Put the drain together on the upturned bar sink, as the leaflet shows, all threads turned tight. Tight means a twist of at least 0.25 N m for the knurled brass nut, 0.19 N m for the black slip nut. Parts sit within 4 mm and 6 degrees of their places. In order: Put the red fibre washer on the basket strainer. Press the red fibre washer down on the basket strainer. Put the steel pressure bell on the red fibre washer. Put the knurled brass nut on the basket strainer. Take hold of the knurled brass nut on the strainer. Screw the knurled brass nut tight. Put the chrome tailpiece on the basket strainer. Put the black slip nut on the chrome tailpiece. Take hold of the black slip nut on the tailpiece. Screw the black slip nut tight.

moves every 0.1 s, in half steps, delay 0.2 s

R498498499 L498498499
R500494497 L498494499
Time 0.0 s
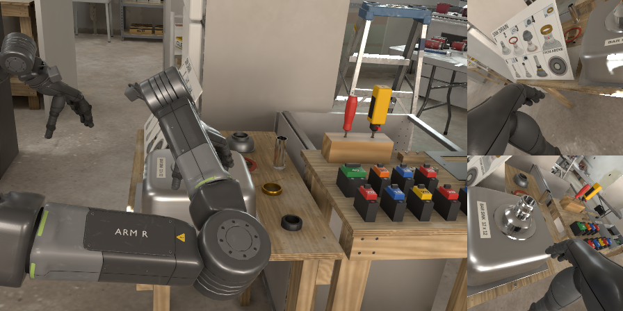C523 R489605465500600500561500580096t515488623i521606624m504606625r487607622l472604602e504592381 L407609527500600500440500420096t515512623i521394624m504394625r487393622l472396602e322598511

R500482497e499476494 L498482499e504494495
R498468496501500498500e497454488 L498468496501500498500e504484491
R498454496e495436484 L498454496e504470485
R495450496e492434484 L498448496e505462486
R498440499e491430488 L500440497e508454486
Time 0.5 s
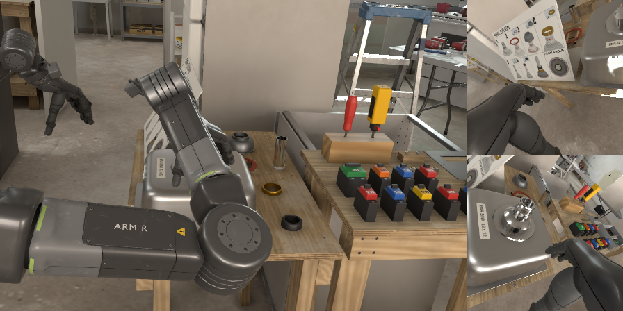C523 R489602465500600500561500580096t515488623i521606624m504606625r487607622l472604602e504588380 L407606527500600500440500420096t515512623i521394624m504394625r487393622l472396602e323597510

R500438500e490430490 L500440497e507452488
R501446498e490436490 L498446499e504454488
R498452499e492442491 L498452499e503456487
R498454499e492444491 L500452500e501456488
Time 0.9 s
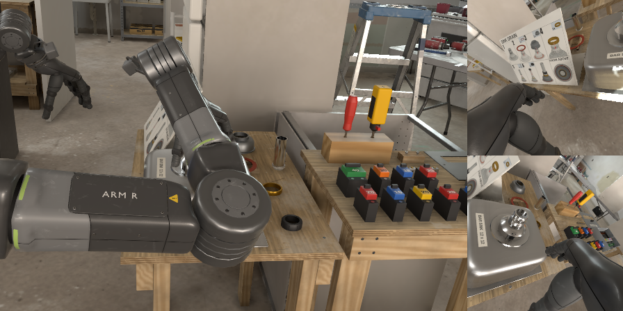C523 R489591464501600500560499580096t515488623i521606624m504606625r487607622l472604602e503575378 L407595526501600500440501420096t515512623i521394624m504394625r487393622l472396602e324588507

R498454499e492446491 L501456498e501456488
R500454497e492448491 L498454499e501456488
R498450499e493444492 L498450499e503454490
R498450499e493444492 L498450499e503454490
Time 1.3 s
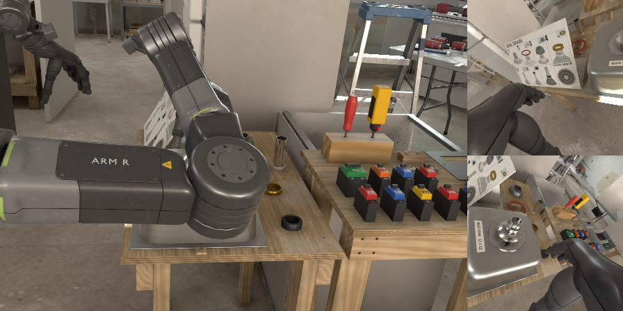C523 R489582465501600500561500580096t515488623i521606624m504606625r487607622l472604602e501563376 L407586527501600500440500420096t515512623i521394624m504394625r487393622l472396602e324580505

R498454499e495446494 L500454497e503456490
R500454500e495446494 L501454498e503456490
R500452500e494444495 L500452500e504454491
R498450499e495444496 L500450500e504454491
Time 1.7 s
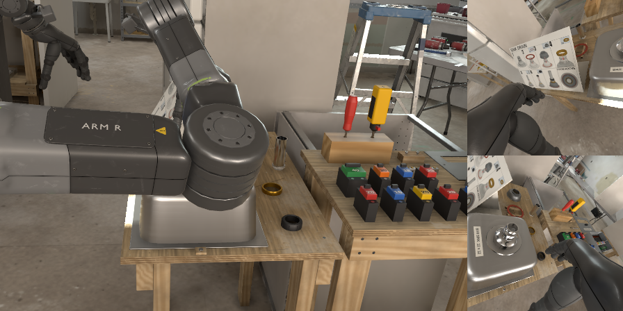C523 R489573465501600500561499580096t515488623i521606624m504606625r487607622l472604602e500553375 L407578527500600500440500420096t515512623i521394624m504394625r487393622l472396602e325571503

R498450499e496444495 L498450499e505454494
R500454497e496448495 L498454499e505460494
R501456498e498450496 L498456499e505462494
R501460498e498452496 L498460499e506464492
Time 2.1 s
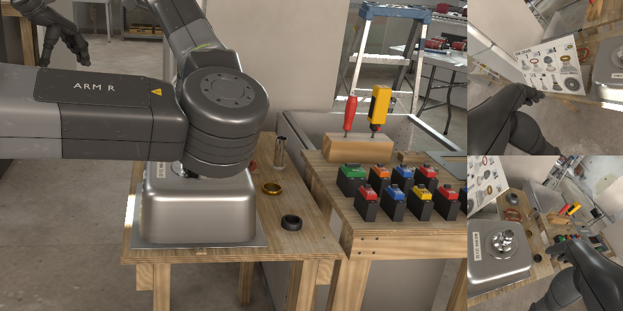C523 R489564465501600500560500580096t515488623i521606624m504606625r487607622l472604602e499542374 L407568527500600500440500420096t515512623i521394624m504394625r487393622l472396602e325562502

R498468499e498456496 L500468497e504470491
R498482499e500470497 L500482497499500502500e503486492
R498492499499500502500 Le505496496
hold
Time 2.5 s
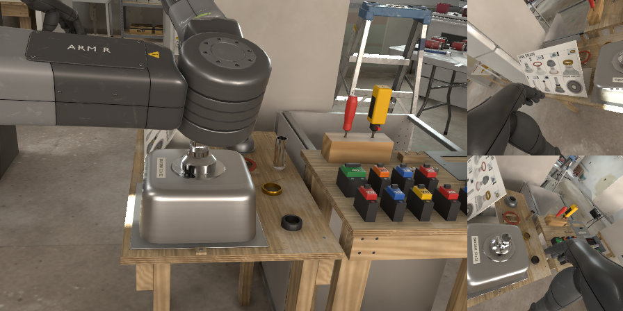C523 R489557465501600500561500580096t515488623i521606624m504606625r487607622l472604602e498532373 L407561527500600500440500420096t515512623i521394624m504394625r487393622l472396602e326556500

L498496499
hold
hold
hold
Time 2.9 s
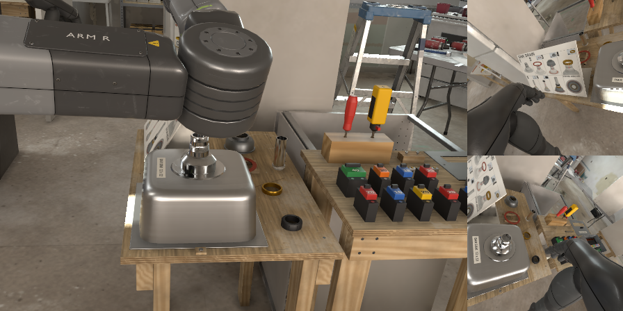C523 R489556465500600499560501580096t515488623i521606624m504606625r487607622l472604602e498531373 L407561527500600499440499420096t515512623i521394624m504394625r487393622l472396602e327555500

B503504494
B508512483
B515521468
R495498506 B522530455
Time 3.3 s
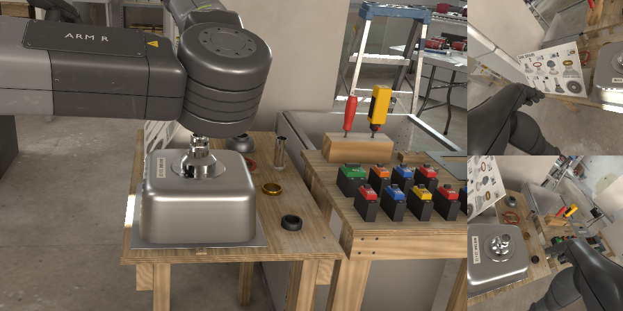C523 R490556464500600500561500579096t515488623i521606624m504606625r487607622l472604602e498531373 L408560527500600500439500421096t515512623i521394624m504394625r487393622l472396602e327555500

B528537444
B534544435
B537548428
B540551422
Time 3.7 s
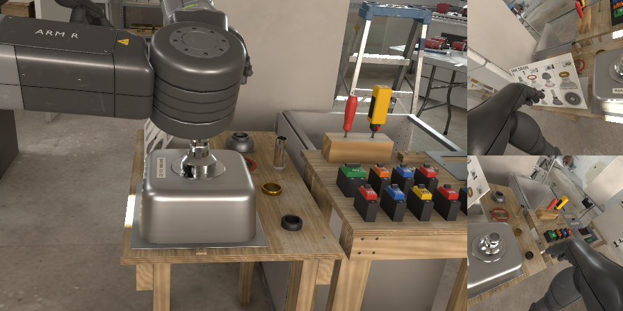C523 R494556463500600500571500570096t515488623i521606624m504606625r487607622l472604602e492531372 L422560537500600500429500430096t515512623i521394624m504394625r487393622l472396602e336555518

B541551420
B541551420
B539550423
B536546429
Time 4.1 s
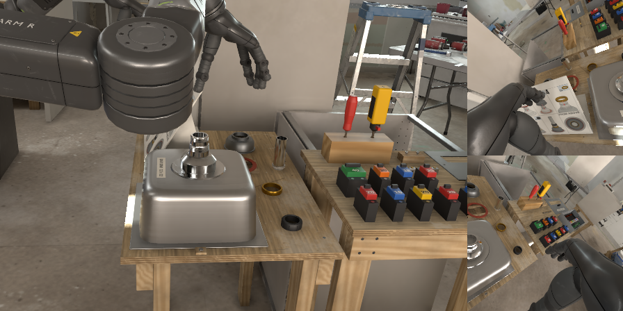C523 R503556461500600500585500553096t515488623i521606624m504606625r487607622l472604602e480531372 L448560548500600500415499447096t515512623i521394624m504394625r487393622l472396602e360555548

B532541436
B527535446
B520527460
L496494492501500498500 B513519473
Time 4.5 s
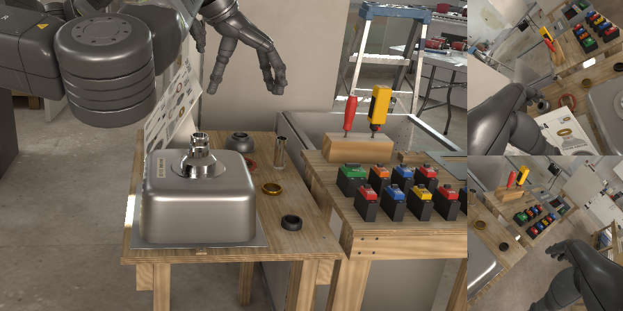C523 R510556457500600499594501535096t515488623i521606624m504606625r487607622l472604602e469531373 L473561553499600499406499465096t515512623i521394624m504394625r487393622l472396602e388555571

B506509486
B503505493
B505509490
B511519479
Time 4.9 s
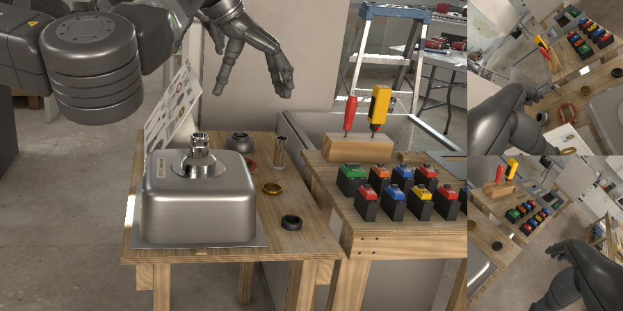C523 R512556455500600500596501528096t515488623i521606624m504606625r487607622l472604602e464531374 L482561554500600500404500472096t515512623i521394624m504394625r487393622l472396602e401555579

B517529468
B523539459
B527546452
B531552444
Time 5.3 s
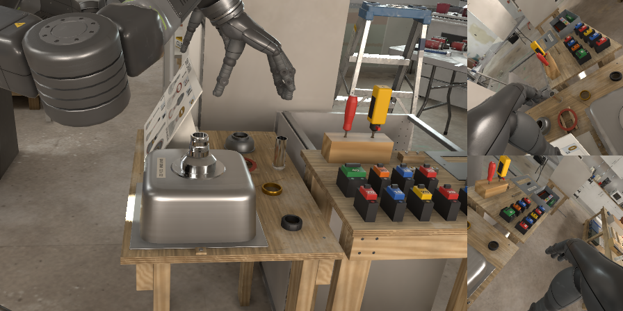C523 R513556453500600500598500522096t515488623i521606624m504606625r487607622l472604602e462531378 L490560554500600500402500478096t515512623i521394624m504394625r487393622l472396602e409555585

B534555438
B536557436
B538560433
B538561433
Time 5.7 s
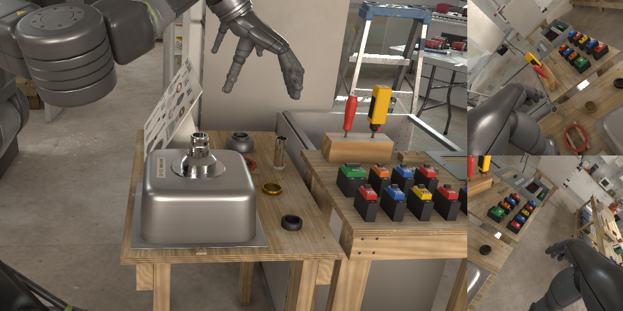C523 R517556456500600500600500506096t515488623i521606624m504606625r487607622l472604602e454531388 L511560559500600500400500494096t515512623i521394624m504394625r487393622l472396602e434555600

B536559435
B535557437
B532552443
B529547449
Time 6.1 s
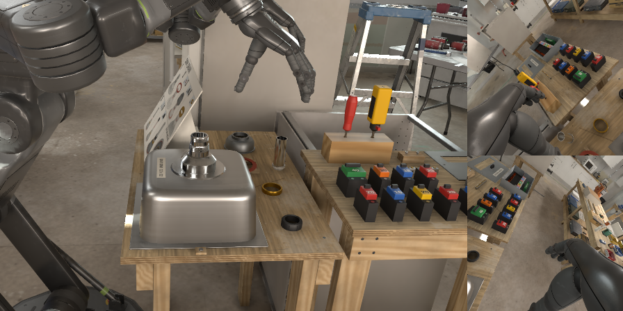C523 R523556456499600500599500487096t515488623i521606624m504606625r487607622l472604602e448531401 L536561559500600500401500513096t515512623i521394624m504394625r487393622l472396602e468555614

B524540456
B519532464
B513524474
B508514484
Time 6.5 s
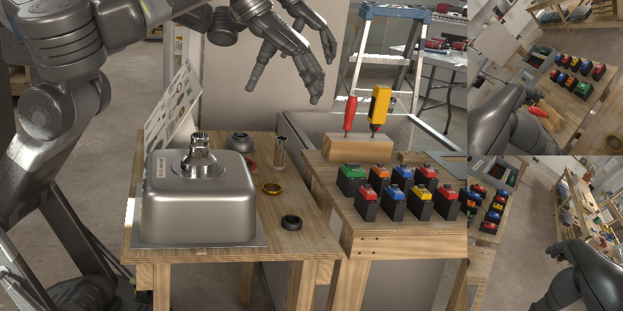C523 R527556456499600500596501473096t515488623i521606624m504606625r487607622l472604602e444531412 L554561555500600500404500527096t515512623i521394624m504394625r487393622l472396602e497555619

hold
hold
hold
hold
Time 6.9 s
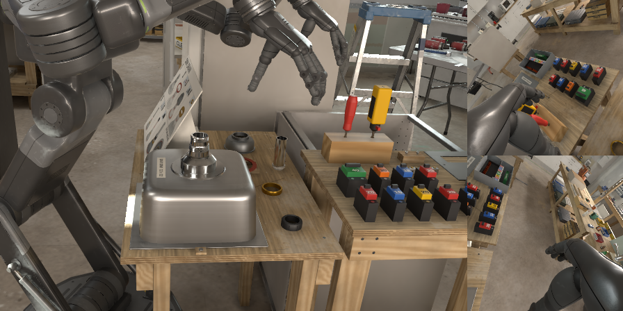C523 R527556455499600500595500469096t515488623i521606624m504606625r487607622l472604602e443531416 L559560554500600500405500531096t515512623i521394624m504394625r487393622l472396602e507555620

hold
hold
Lt500502500i500497499m500499500
Lt500508496i500490495m500494497r500497499l500499499
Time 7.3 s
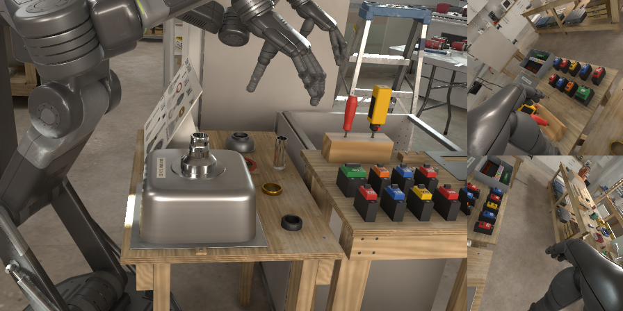C523 R527556455500600500595500469096t515488623i521606624m504606625r487607622l472604602e443531416 L559560553500600500405500531096t515512623i521394624m504394625r487393622l472396602e506555620

Lt500516491i500483489m500487492r500492495l499494496
Lt501519487i500480485m500480486r500482488l498487490
Lt502516488m500486489r500481486l498484486
Lt499509492i500492492m500491493l498486486
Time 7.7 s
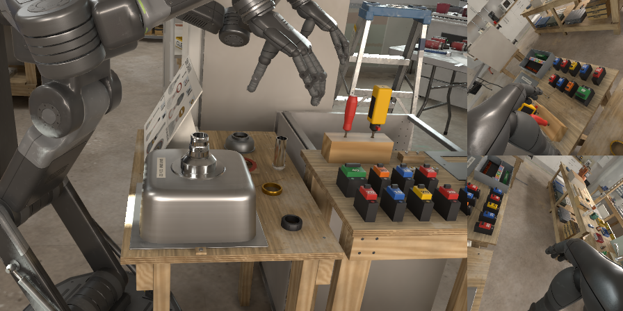C523 R527556455500600500595500469096t515488623i521606624m504606625r487607622l472604602e443531416 L559560553500600500405500531096t515524617i521382618m504384620r487388618l472393601e506555620

Lt498504496i500497497m500495495r500493494l499491490
Lt497501499m500496497r500497497
Lt500499500i500501501m500501501r500501501l501501501
L486508505500504500500t501494506i500507506m500508507r500508507l502506506
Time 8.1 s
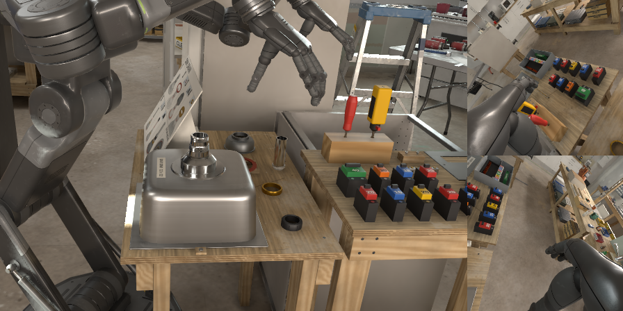C523 R527556455500600500595500469096t515488623i521606624m504606625r487607622l472604602e443531416 L559560553500600500405500531096t515536607i521371607m504371609r487370606l470378588e507555620

L472524514500510500500t501488509i500512510m500512510r500512510
L456552524500520500500t500489508i500511509m500510508r500511508l500505504
L447578533500528500500t500492505i500506504r500506504
L442594533498536499500t500497502i500503501m500502500
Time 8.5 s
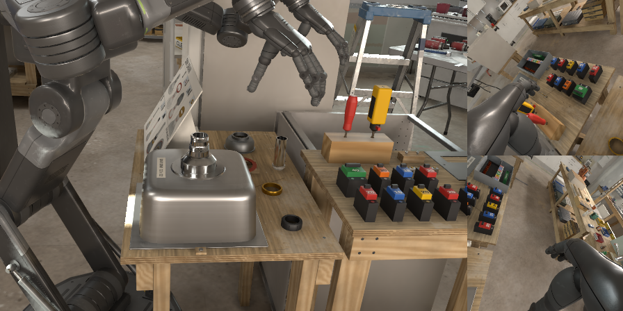C523 R527556455500600500595500469096t515488623i521606624m504606625r487607622l472604602e443531416 L556564554500600500406500535096t515528614i521379615m504380617r487379613l472386595e505556622

L442600533498540499500t500508495i500501501m500501500
L443602532498544499500t500503498
L443604532500548500500t500499501
L441602531500550500500t500497501
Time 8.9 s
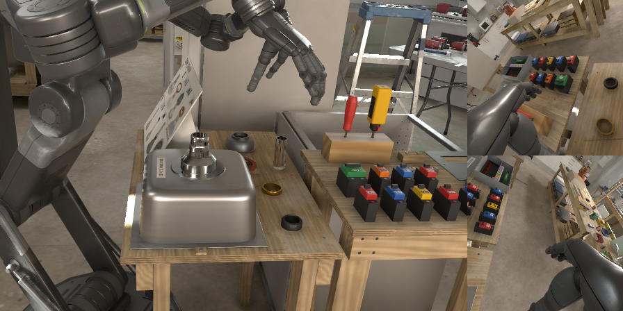C523 R527556455500600500595500469096t515488623i521606624m504606625r487607622l472604602e443531416 L545582561501600500418501557096t515527615i521383618m504383619r487383615l472389598e493563637

L443602532500550500500t500498501
L443606532500550500500t500495503i500503501m500501501
L444604530498548499500t500486505i500509503m500505501
L444604530498546499500t501500500i500500499m500500501
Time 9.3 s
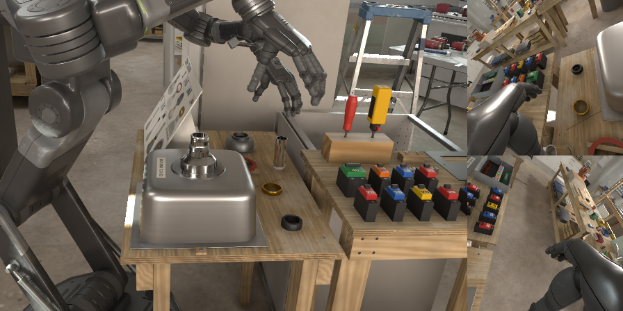C523 R527556455500600500595500469096t515488623i521606624m504606625r487607622l472604602e443531416 L534602567501600499441501580096t515524616i521384618m504384619r487383616l472389598e479564650

L444604530498544499500t500504498m500498499
L447602530500542500500i500495498m500497499
L447600527500538500500
L453586525500530500500
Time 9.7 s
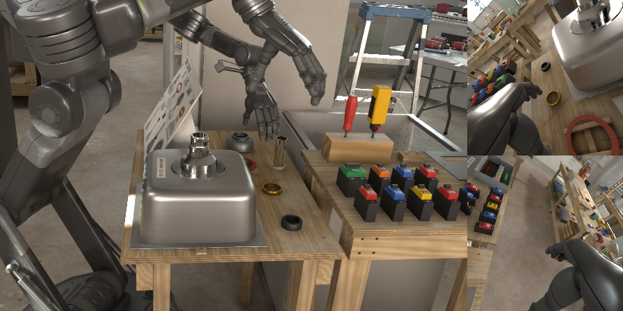C523 R527556455500600500595500469096t515488623i521606624m504606625r487607622l472604602e443531416 L524623572501600498468502595096t515521618i521385618m504384619r487383616l472389598e471562656

L463568519500522500500
L479540511500512500500
L489518504
hold
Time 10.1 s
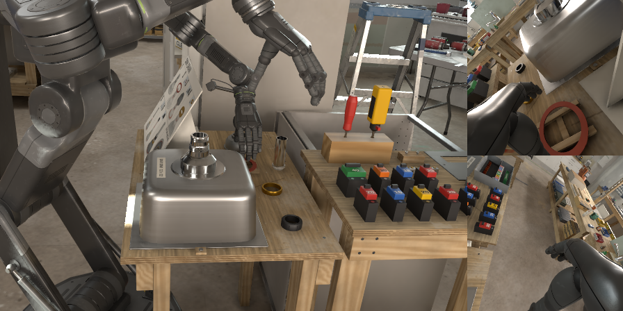C523 R527556455500600500595500469096t515488623i521606624m504606625r487607622l472604602e443531416 L515639577500600498486502599096t515523617i521384618m504383619r487383616l472389598e467565657

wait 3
L498496499
L498494499
hold
L498496499
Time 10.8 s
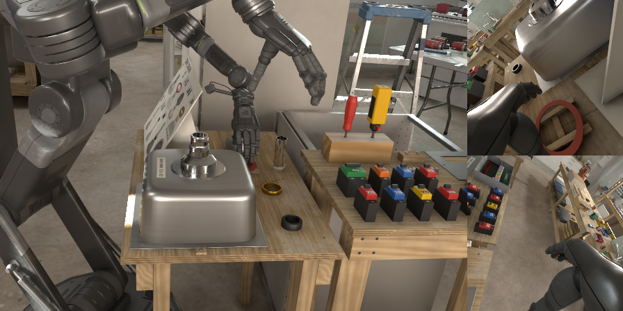C523 R527556455500600500595500469096t515488623i521606624m504606625r487607622l472604602e443531416 L515640577500600498487502599096t515523617i521384618m504383619r487383616l472389597e467566657

hold
hold
L497514498
L495532496
L494544498
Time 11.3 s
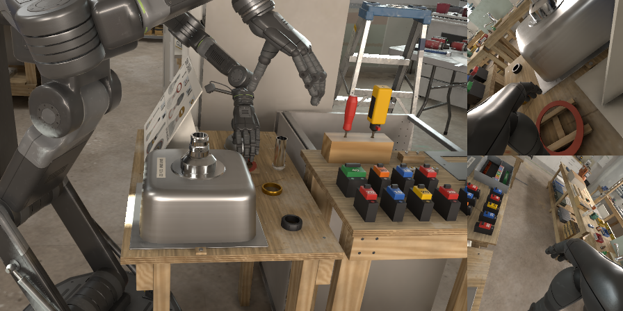C523 R527556455500600500595500469096t515488623i521606624m504606625r487607622l472604602e443531416 L515640577500600498487502599096t515523617i521384618m504383619r487383616l472389597e467565657

L496544499
L497536500
L498528499
hold
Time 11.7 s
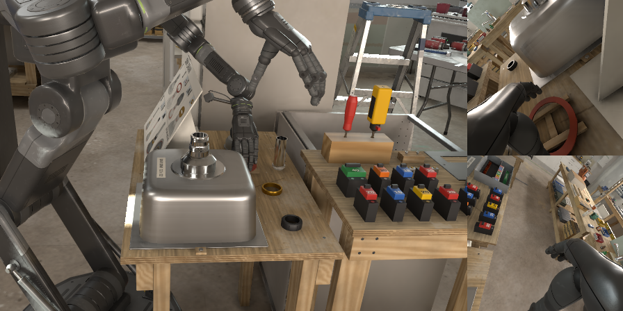C523 R527556455500600500595500469096t515488623i521606624m504606625r487607622l472604602e443531416 L514648576500600498487502599096t515523617i521384618m504383619r487383616l472388597e466569654

L498504499
hold
Lt500498502i500502502m500503502r500503502l500508506
Lt500492505i500508505m500508505r500508505l500510507
Lt500488506i500512507m500512506r500512506
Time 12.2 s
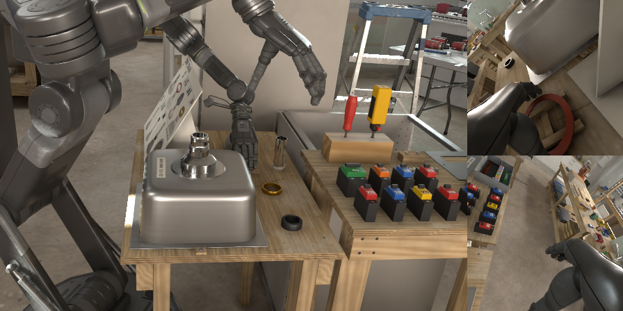C523 R527556455500600500595500469096t515488623i521606624m504606625r487607622l472604602e443531416 L514651577500600498487502599096t515523617i521384618m504383619r487383616l472388597e465572653

Lt500492504i500508504m500512504r500511504
Lt500497501i500502501m500505502r500504501
Lt500494502i500502500m500498499r500502500
Lt500492503i500502501
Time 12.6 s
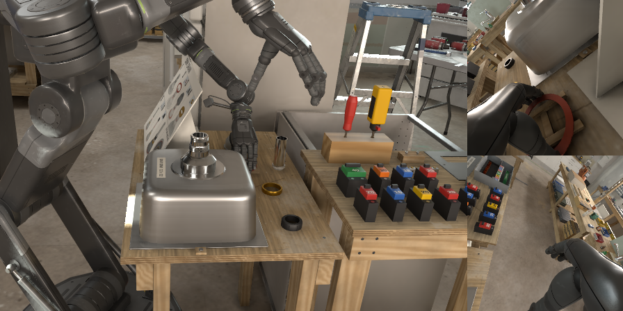C523 R527556455500600500595500469096t515488623i521606624m504606625r487607622l472604602e443531416 L514651576500600498487502599096t515516622i521392623m504393625r488395621l472398604e465572653

hold
Li500503501m500501500
hold
hold
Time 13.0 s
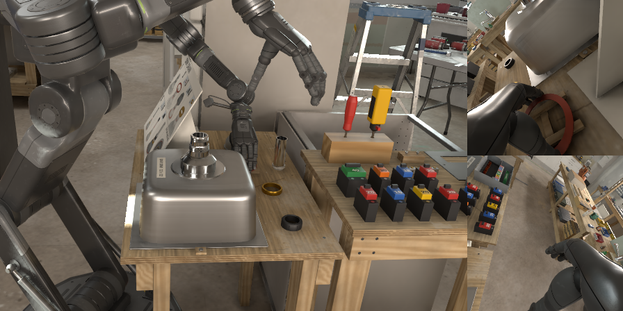C523 R527556455500600500595500469096t515488623i521606624m504606625r487607622l472604602e443531416 L514651576500600498487502599096t515515622i521390623m504391624r487395621l472398604e465571653

hold
L497490500
L497480500498502499500
L500462500498508499500
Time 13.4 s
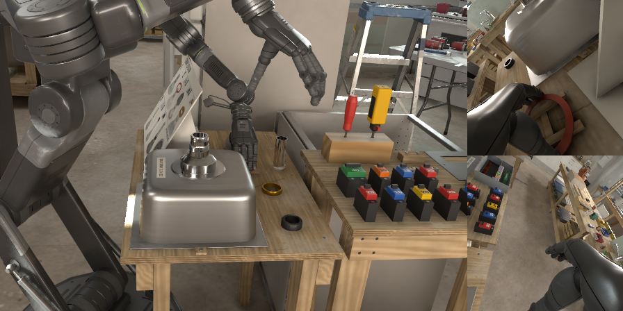C523 R527556455500600500595500469096t515488623i521606624m504606625r487607622l472604602e443531416 L514651576500600498487502599096t515515622i521391623m504392624r487395621l472398604e465571653

L500446497500518500500
L498420493500538500500t499495501r500503501
L494402488500556500500
L491388476500566500500
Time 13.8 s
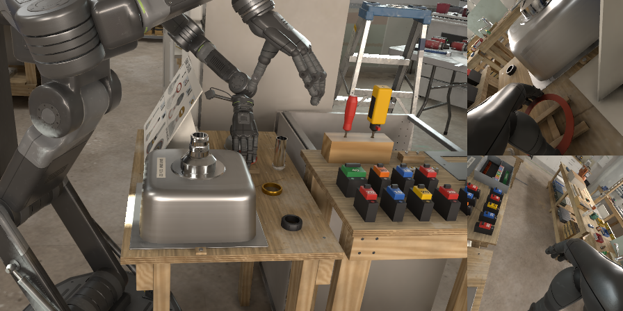C523 R527556455500600500595500469096t515488623i521606624m504606625r487607622l472604602e443531416 L514643576500600498495502600096t515515622i521391623m504392624r487395621l472398604e467569655

L484384465500566500500
L478388453500560500500
L476396446502554501500
L473402434502546501500
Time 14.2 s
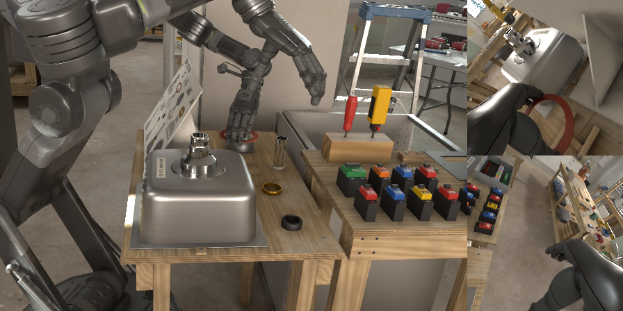C523 R527556455500600500595500469096t515488623i521606624m504606625r487607622l472604602e443531416 L512622571500600498536502593096t515514622i521392623m504392624r487395621l472398604e474564653

L469408429502540501500
L464416419500536500500
L462424415500532500500
L459432408499526502500
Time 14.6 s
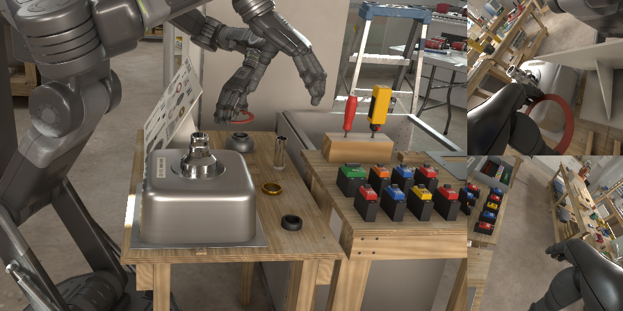C523 R527556455500600500595500469096t515488623i521606624m504606625r487607622l472604602e443531416 L507604559499600499562502578096t515514622i521392623m504392624r487395621l472398604e485566643

L459438406499520502500
L457448402500516500500
L455456398500514500500
L455470395500510500500
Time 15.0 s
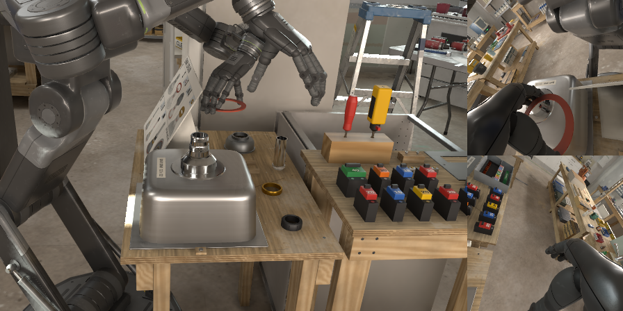C523 R527556455499600500595500469096t515488623i521606624m504606625r487607622l472604602e443531416 L500591541499600499574502567096t515514622i521392623m504392624r487395621l472398604e497568626

L453482394499508502500
L455506400
L461526412
L472542441498502499500
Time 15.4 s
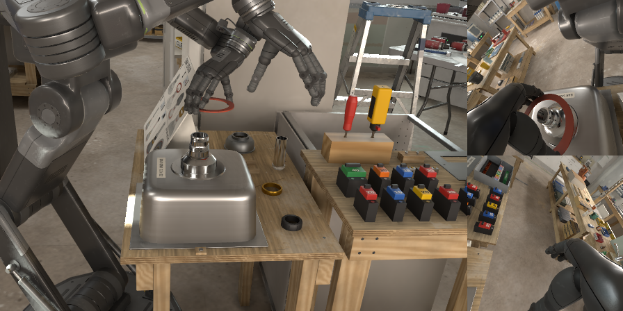C523 R527556455500600500595500469096t515488623i521606624m504606625r487607622l472604602e443531416 L492586521498600499579502561096t515514622i521392623m504392624r487395621l472398604e504569605

L483544469
L492532491
Lt498496501i499503501m501502500r501502501
hold
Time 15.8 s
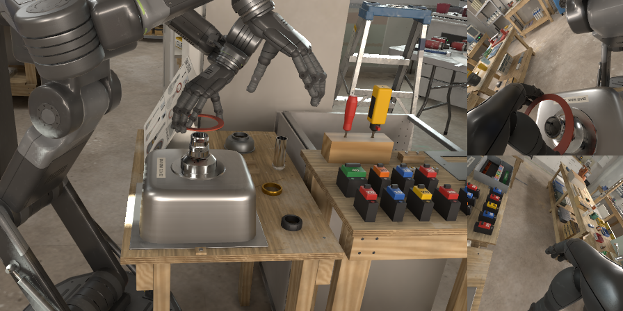C523 R527556455500600500595500469096t515488623i521606624m504606625r487607622l472604602e443531416 L487594509499600499580502560096t515514622i521392623m504392624r487395621l472398604e503572594

hold
hold
hold
hold
L499498504t500496502m500501501r500501500
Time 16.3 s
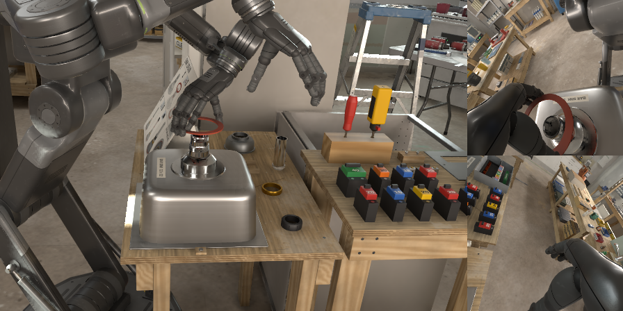C523 R527556455500600500595500469096t515488623i521606624m504606625r487607622l472604602e443531416 L487595509499600499580502560096t514514622i521392623m504392624r488395622l472398604e502573594

hold
L499498504
hold
hold
L499518504
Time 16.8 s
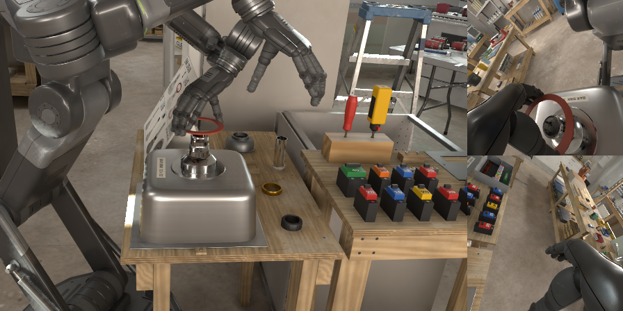C523 R527556455500600500595500469096t515488623i521606624m504606625r487607622l472604602e443531416 L487595510499600499580502560096t514515622i521392623m504392624r488394621l472398604e502573594

L501538506
L501558506t501495502
L500562503
L498564503
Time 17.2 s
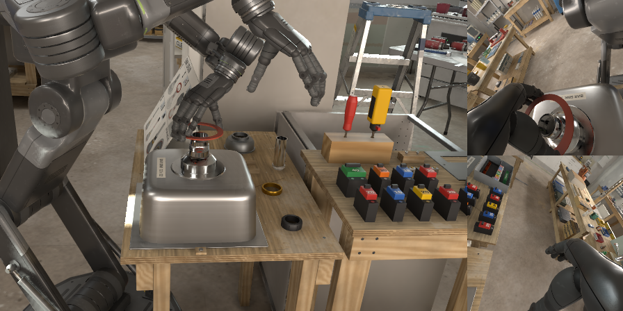C523 R527556455500600500595500469096t515488623i521606624m504606625r487607622l472604602e443531416 L487600510499600499580502560096t514515622i521392623m504392624r488394621l472398604e501574595

L499556502
L499542502
L499530502
L499522502
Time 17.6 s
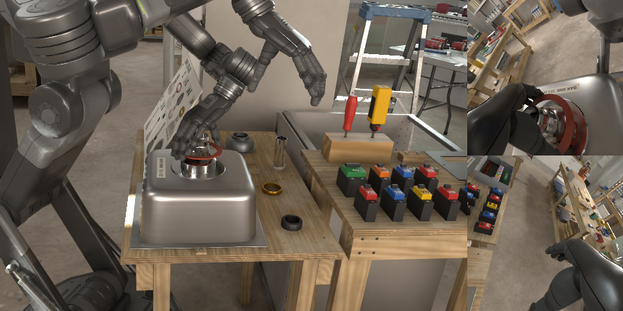C523 R527556455500600500595500469096t515488623i521606624m504606625r487607622l472604602e443531416 L487612510498600499580502560096t515515622i521392623m504392624r488394621l472398604e497579597

L498520503
L499518502
L499518502t500496501i500502501
Lt500499500i500501500m500501500
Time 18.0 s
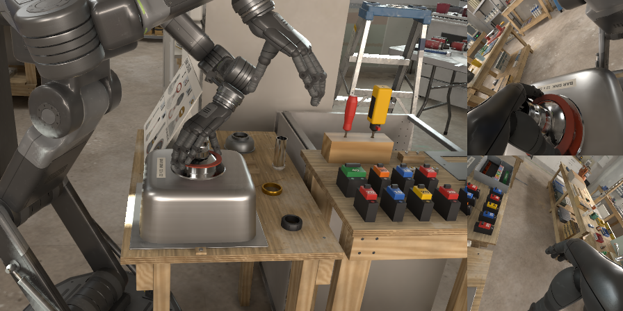C523 R527556455500600500595500469096t515488623i521606624m504606625r487607622l472604602e443531416 L487617510499600499580502560096t515515622i521392623m504392624r488395621l472398604e496580597

Lt500501500i500500499m500499500r500499500
L499500504t500501500i500499499m500498499r500498500l500499499
Lt500502499i500497499m500497499r500497499l500498499
Lt500505498i500496498m500497498r500497499l500497498
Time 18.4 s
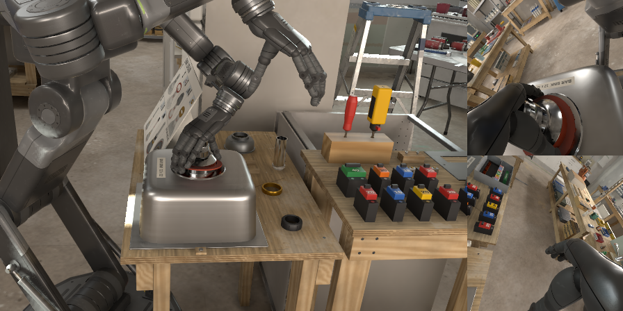C523 R527556455500600500595500469096t515488623i521606624m504606625r487607622l472604602e443531416 L487619510498600498580502560096t515516622i521392622m504392624r488394621l472398604e495581597

L499498502t500507496i500494497m500494497r500493496l500495497
Lt500506496i500496497m500495497r500492495l500491494
Lt500503498
Lt500499499
